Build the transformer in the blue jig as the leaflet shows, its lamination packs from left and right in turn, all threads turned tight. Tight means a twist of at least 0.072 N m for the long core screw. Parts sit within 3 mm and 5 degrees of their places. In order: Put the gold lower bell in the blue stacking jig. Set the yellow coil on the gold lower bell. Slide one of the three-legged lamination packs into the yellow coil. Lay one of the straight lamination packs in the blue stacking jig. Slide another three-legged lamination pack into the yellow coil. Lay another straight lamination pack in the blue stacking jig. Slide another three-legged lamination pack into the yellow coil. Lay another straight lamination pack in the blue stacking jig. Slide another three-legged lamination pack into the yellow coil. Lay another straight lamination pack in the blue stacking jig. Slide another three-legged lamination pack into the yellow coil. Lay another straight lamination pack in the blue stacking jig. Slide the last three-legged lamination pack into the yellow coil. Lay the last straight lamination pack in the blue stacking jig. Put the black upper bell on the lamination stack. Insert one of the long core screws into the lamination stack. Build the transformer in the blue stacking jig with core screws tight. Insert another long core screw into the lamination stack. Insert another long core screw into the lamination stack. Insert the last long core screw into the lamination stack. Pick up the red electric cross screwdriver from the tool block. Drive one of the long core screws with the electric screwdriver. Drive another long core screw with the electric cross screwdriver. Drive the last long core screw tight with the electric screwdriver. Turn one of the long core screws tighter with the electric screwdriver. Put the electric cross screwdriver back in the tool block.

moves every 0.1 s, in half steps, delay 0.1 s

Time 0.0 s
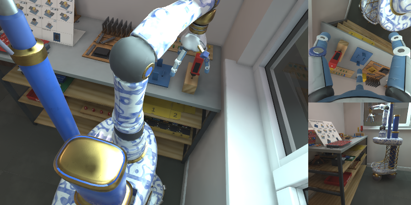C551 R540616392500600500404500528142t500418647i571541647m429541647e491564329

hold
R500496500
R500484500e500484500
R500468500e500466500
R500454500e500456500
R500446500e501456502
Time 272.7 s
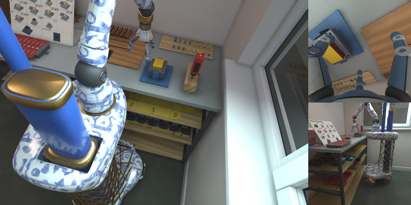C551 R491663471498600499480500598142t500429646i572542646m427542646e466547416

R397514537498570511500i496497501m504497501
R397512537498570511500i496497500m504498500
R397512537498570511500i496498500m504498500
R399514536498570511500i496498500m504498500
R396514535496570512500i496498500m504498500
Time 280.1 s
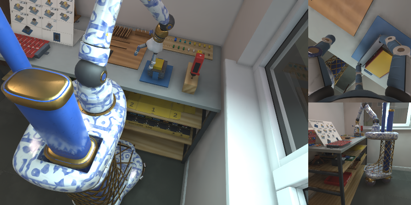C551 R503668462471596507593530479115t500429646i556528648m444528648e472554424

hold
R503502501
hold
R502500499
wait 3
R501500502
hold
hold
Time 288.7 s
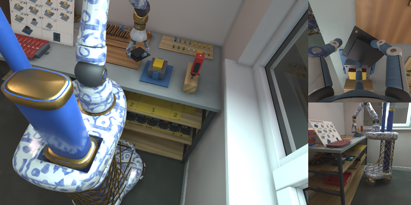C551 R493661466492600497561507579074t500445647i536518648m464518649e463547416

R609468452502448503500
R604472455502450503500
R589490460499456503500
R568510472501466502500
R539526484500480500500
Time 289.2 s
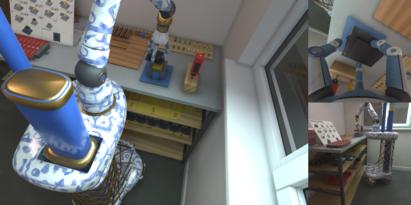C551 R517657455490599495525508597074t500445647i536518648m464518649e474548414

R519530492500492500500
R505522497
hold
hold
hold
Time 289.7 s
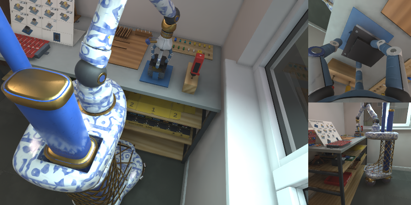C551 R519662454490599494521508597074t500445647i536518648m464518649e477550416

R498500501
R497502502499500498500
R497504502497500499500
R498504501
R500504500
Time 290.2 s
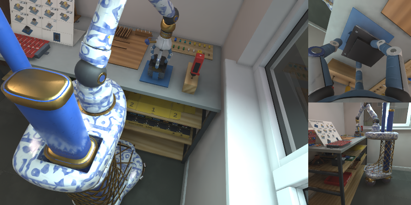C551 R519663455490599493521509597074t500445647i536518648m464518649e477551417

R499504498
R497504499
R497506499
R499506498502500499500
R499508498502500496500
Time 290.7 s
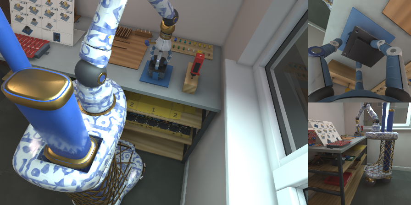C551 R519665454491599493521509597074t500445647i536518648m463518649e477551417

R500508500504500492500
R497510499505500489500
R499510498505500489500
R498510497504500492500
R499510498503500493500
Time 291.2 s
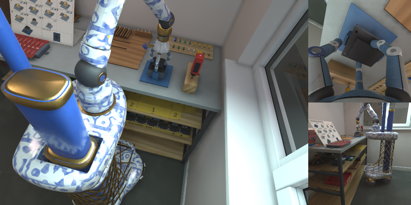C551 R519668454498600497522504598074t500445647i536518648m464518649e475550417

R497508499
R498502501501500497500
R500498500500500500500
hold
hold
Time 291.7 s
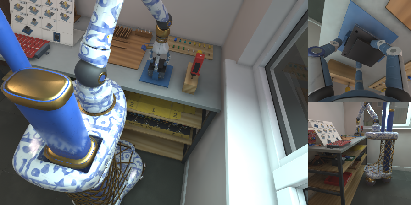C551 R518669454500600498522502598074t500445647i536518648m464518649e475550416

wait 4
R501500497
hold
hold
hold
Ri510506500m490506500
Ri516509500m484509500
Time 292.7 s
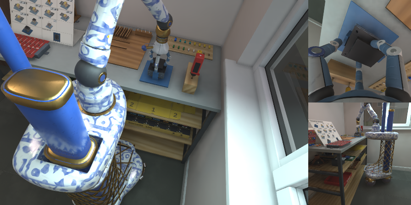C551 R518669454500600498522502598076t500445647i537519648m463519649e475550416

Ri517510500m483510500
Ri511507498m490507498
Ri500502498m500502498
Ri496500499m504500499
Ri495499499m504499499
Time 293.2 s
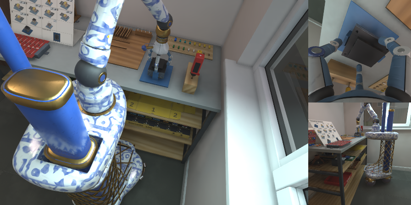C551 R519669454500600498522502598097t500445647i550528647m450528647e475550416

Rm503499499
hold
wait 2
R500482500t500501500i497499500m503499500
R500466500t500506500i492496500m508496500
R500460500t500510500i489494500m511494500
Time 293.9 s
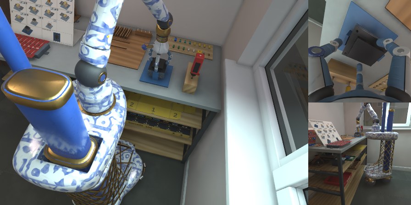C551 R518666454500600498522502598090t500446647i546526646m454526646e474549416

R501468504500498500500t500511500i490494500m511494500
R498478523502490499500t500512500i490494500m510494500
R494490545503480498500t500512500i490494500m510494500
R490500576509466496500t500512500i490494500m510494500
R486504603513454494500t500512500i490494500m510494500
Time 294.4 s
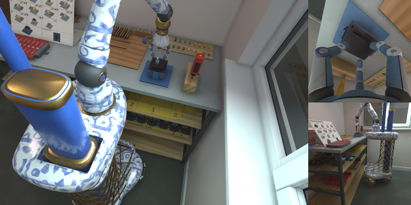C551 R518661463502600501508499600050t500466647i529517647m472516647e473549415

R485506618514448493500t500512500i490494500m510494500
R483506626513444491500t500512500i489494500m510494500
R484508628515442490500t500504498i495497498m505497498
R482508629515440490500t500512494i484491492m516491492
R482508629517442489500t500502500i499499500m501500500
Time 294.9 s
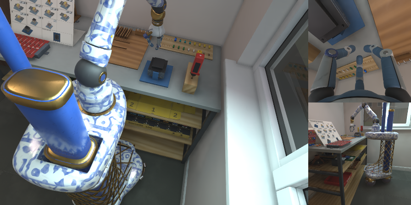C551 R514662495505599514459490591018t500481644i514508644m486508644e476557427

R484508628514442486500t500508498i490494496m509495496
R484508628515442483500t500513494i484491490m516491490
R482508629514442481500t500497501i504502502m496502502
R482508629515444478500t500500501i498499500m502499500
R483508626515444478500t500493505i509506506m492506506
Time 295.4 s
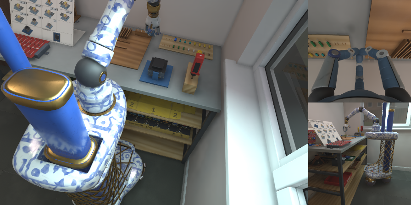C551 R510664525508596526422490561005t500488643i508504642m492504642e478569438

R485510618514448481500t500496503i506504504m494504504
R487512604512454482500
R492516575510468486500
R495518547508480490500
R498512523
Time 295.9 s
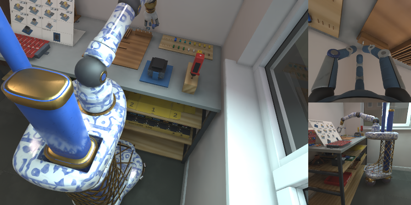C551 R507668552510592538403499525018t500483647i515508647m485509647e479593451

hold
hold
hold
R497510499
R493520500500498500500
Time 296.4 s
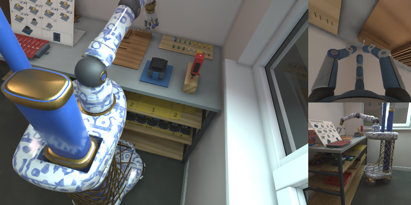C551 R507669553510591539403500524018t500483647i515508647m485509647e479594452

R493530500
R496530501
R497526499
R500518500
R500510500
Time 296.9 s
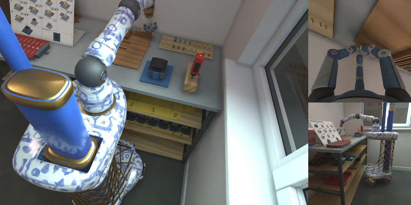C551 R505676553509591539403500523018t500483647i515508647m485509647e479597453

R500504500
hold
hold
Rt500503500i497499500m502498500
Rt500505500i495497500m504497500
Rt500505500m505497500
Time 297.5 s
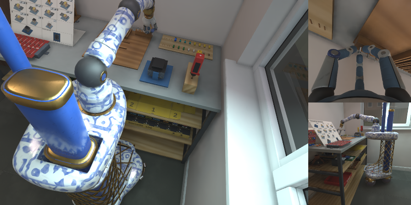C551 R505676553509591539403500524016t500484647i513508647m486508647e479597453

Rt500505500i495497500m505498500
Rt500505500i495497500m505497500
Ri495497500m503498500
Rt500503498i496498497m504497497
Rt500507496i491495494m510494494
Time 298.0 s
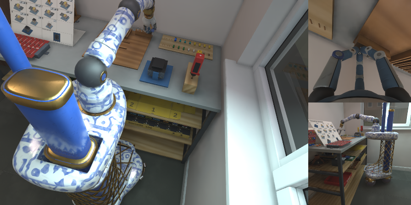C551 R505676553509591539403500524005t500490648i508505648m490506648e479597453

Rt500511493i487492490m515492490
Ri488493492m514492491
Rt500508496i492495496m511494493
Rt500506497i497497498m506494495
Rm506493495
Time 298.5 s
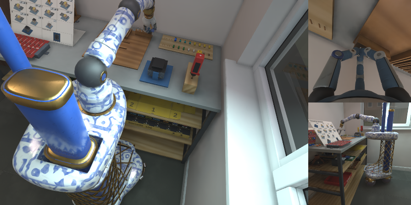C551 R505676553509592539403500524000t500491646i505503644m494505646e479597453

hold
Ri496497498
R500496500t500505497i498498499m505493496
R500484500t500504498i500499500m503494497
R500468500t500503499i501500501m502495498
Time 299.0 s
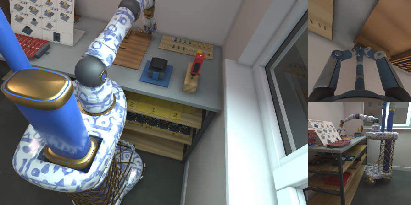C551 R505675553509592539403500524000t500491646i505503644m493505646e478596453

R502456496i502500501m501496498
R503450491500498500500
R509462470497492499500
R517478446493486500500i500499500
R530486415487478499500m502497499
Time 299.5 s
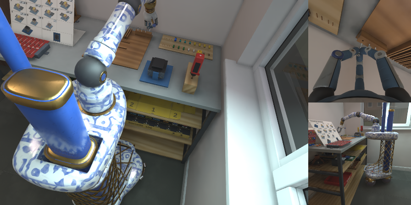C551 R507666547508592538402501519002t500491646i507504646m492504646e481586448

R536486395484472498500t500502499m501498499
R540484380482468498500
R540484375481466496500i499500500
R540486375479466497500
R540486375480466499500e522454440
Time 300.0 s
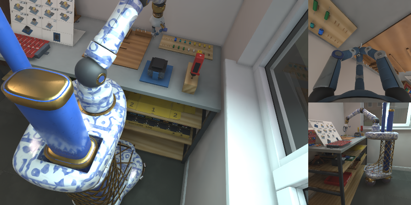C551 R516662517502597525401504491002t500491646i507504646m492505646e490569431

R543486373480466499500
R542486374479466497500
R542486374479466497500
R540486375479466497500
R537488385482468498500
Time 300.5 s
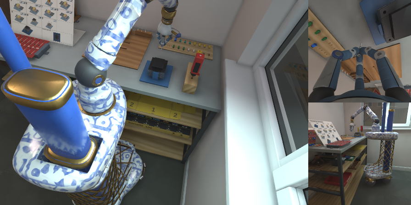C551 R527659484499600509408503461002t500491646i507504646m492505646e493558415

R533494401484472498500
R525502429487480499500
R516510456490488499500
R506508479
hold
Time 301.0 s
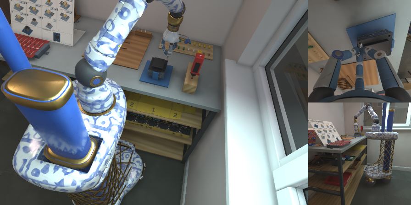C551 R532659468499600500415500447002t500491646i507504646m492505646e494556409

hold
hold
R500502500504500499500t500503498i499499499m503497498
R500504500510500501500t500506497i494496497m507494496
R499506498517500501500t500510495i490494494m511492493
R499508498522500500500t500510495i490494494m511492493
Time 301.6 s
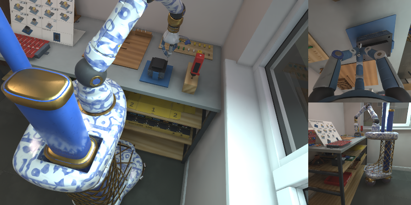C551 R532660467499600504415502447000t500491646i506503645m493504646e494555406

R497506499520500501500
R497504499514500500500
R498502501509500499500
hold
R500500500501500502500
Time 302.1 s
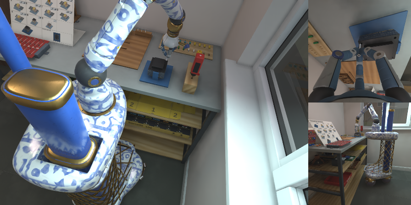C551 R531661468500598518415509448000t500492646i505503645m493504645e495553401

hold
hold
R498500494
R497500492
R498500494
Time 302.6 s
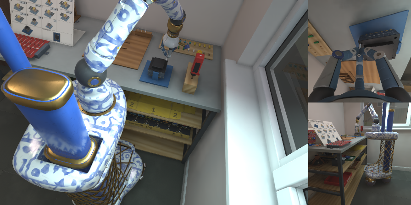C551 R531662467499598518415508448000t500492646i505503645m493504645e495553401

hold
hold
hold
R503502501496500501500i492496495m510491493
R503504501493500500500
R501504502
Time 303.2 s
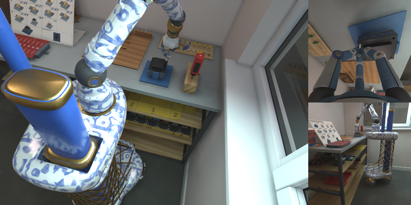C551 R531662466499599516415507448000t500492646i505503645m493504645e495553402

R499502503
R498502501
hold
R500504500
hold
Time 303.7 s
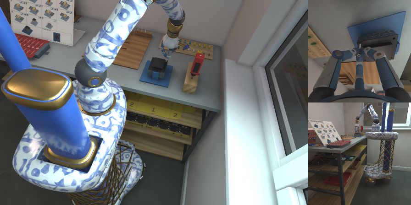C551 R531663467499599515415507447000t500492646i505503645m493504645e495554403

R500504500
R500504500
R500506500498500501500
R501510502497500502500
R499512503496500501500
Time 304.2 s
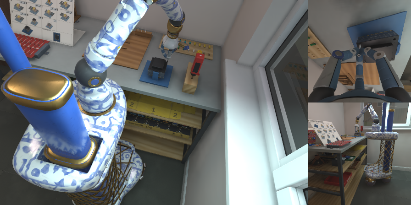C551 R531664467498599514415506447000t500492646i505503645m493504645e496555404

R499512503496498501500
R499510503496498501500
R501510502496500501500
R500512500
R500512500t499510494m511491492
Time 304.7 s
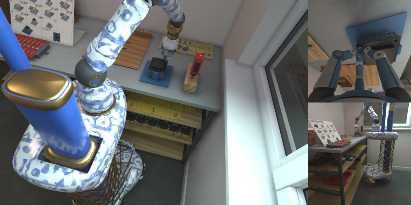C551 R531667467497599510415503447000t500492646i505503645m493504645e497557406

R500512500
R500510500
R500506500
hold
Rt499510495i493496496
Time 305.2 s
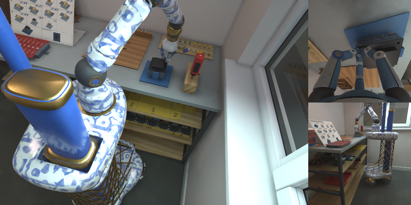C551 R531670467498599510415503447000t500492645i505503645m493504645e498558407

hold
Rt499507496i495497497m508493494
Rt500503499i498499499m503498499
Rt500499500i501500500m499500500
Ri501501500m499500500
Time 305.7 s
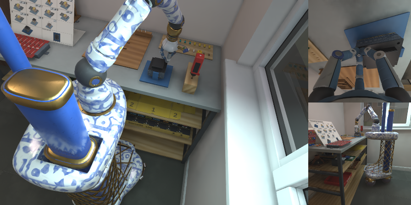C551 R531670467498599510415503447000t500492646i506503646m492505646e498558407

Rt500498499i501501499m498501499
Rt500498499i502501499
Rt500494500i506503500m495503500
Rt500494501i507504501
Rm496502501
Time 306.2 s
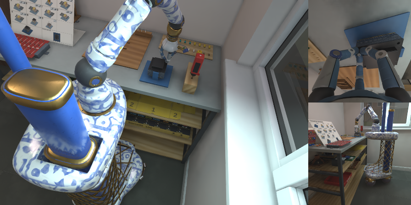C551 R531670467498599510415503447010t500486645i510506645m488507645e498558407

Rt500498501i504502501
hold
Ri501501501m499501501
Rt500499500i501501501
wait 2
R498500501494500499500t500501500i499500500m502499499
R499500503489500498500t500505498i495497498m506496497
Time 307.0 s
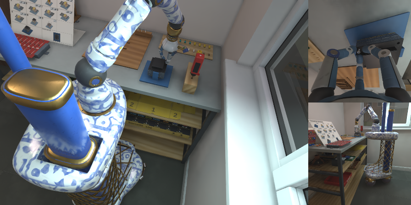C551 R531669467498600510415503447018t500482647i514508646m485509647e498558408

R499500506486500497500
R501500504486500497500
R501498504491500497500t500499502i502501502m498501502
Rt500499501i500500501m500500501
Rt500502499i497498499m503499499
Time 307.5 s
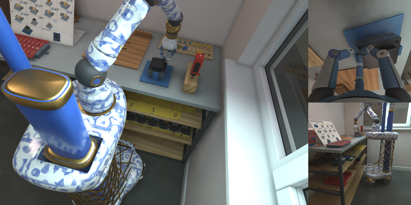C551 R531669468500600500415500447010t500486646i511506646m489506645e497559412

Rt500499501i501501501m498501501
Rt500499501
R497500495i503502501
R493500493
R496500493
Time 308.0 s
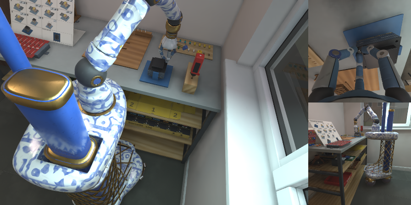C551 R531669468500600500415500447013t500485647i512507647m488507646e496559412

R501500497
R504500499
R504500502
R502500503
R501500504
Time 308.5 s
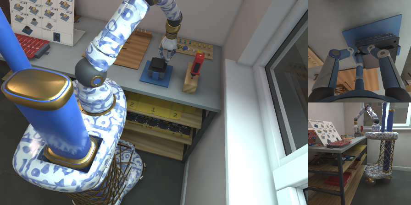C551 R531669467500600500415500447013t500485647i513508647m487507647e497559412

R501500504
R499500506
R497500502
R496498501
R497498499
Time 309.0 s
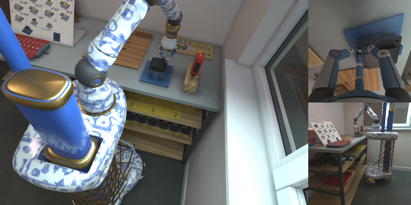C551 R531670468500600499415500447013t500485647i513508647m487507647e497559412

R496500498
R498500497
R498500497
R501500497
R503500498
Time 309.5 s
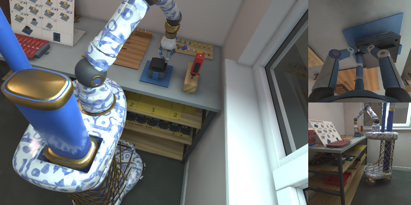C551 R530670468500600500415500447014t500485647i513507646m487507647e496559412

hold
hold
hold
Rt500497500i502501500m498502500
hold
hold
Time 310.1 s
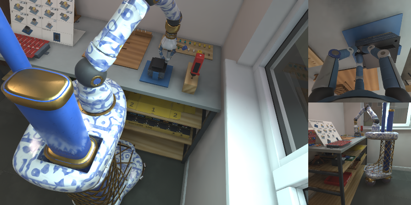C551 R531670468500600500415500447017t500483647i514508646m486508647e496559412

hold
R501494502
R500484500
R500474500
R500472500
R500478500
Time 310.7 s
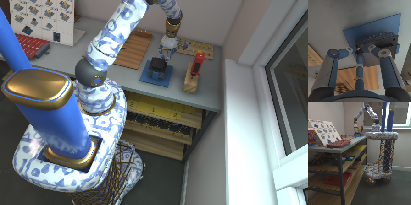C551 R531666468500600500415500447019t500482647i515509647m485509647e495557411

hold
hold
hold
R496494512503502501500
R492488527504506502500
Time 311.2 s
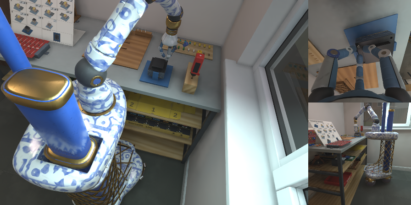C551 R531664468500600500415500447019t500482647i515509647m485509647e495557410

R480490554507514503500
R471496576508522502500
R463502596513526501500
R457506610516530502500
R456508615517530503500
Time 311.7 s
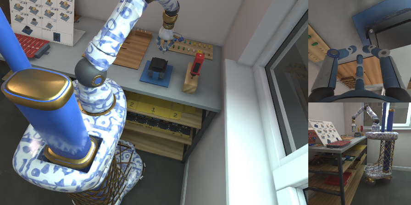C551 R524663486499600507408502462019t500482647i515509647m485509647e493561420

R456510615516530502500
R457510612516530502500
R456508615518532502500
R457508617518532502500
R456508615516532502500
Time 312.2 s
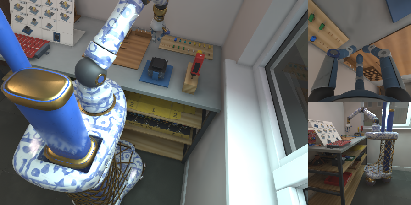C551 R513665517501598521401503489019t500482647i515509647m485509647e487572435

R456508615516532502500
R455508614518530502500
R460508606517528501500
R464506594514526500500
R472506574513520501500
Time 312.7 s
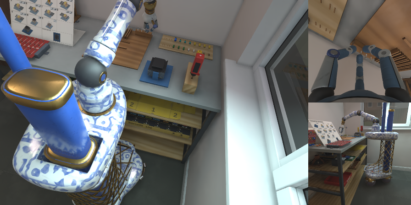C551 R502667546506594532401501516019t500482647i515509647m485509647e477589451

R483504550508514502500
R493500526
hold
R500500500502500499500
hold
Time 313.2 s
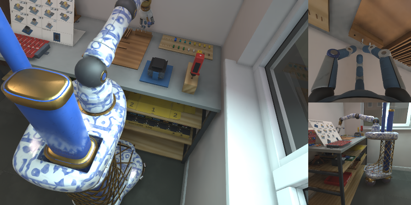C551 R499668555508593536403499524019t500482647i515509647m485509647e474597454

hold
R499514503500496500500
R499526503502494499500
R499536503
R498536501500496500500
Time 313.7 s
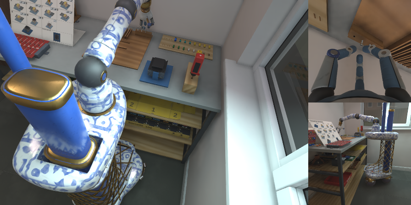C551 R499670555508593537403500522019t500482647i515509647m485509647e475598454

R498530501
R500524500
hold
R500504500
hold
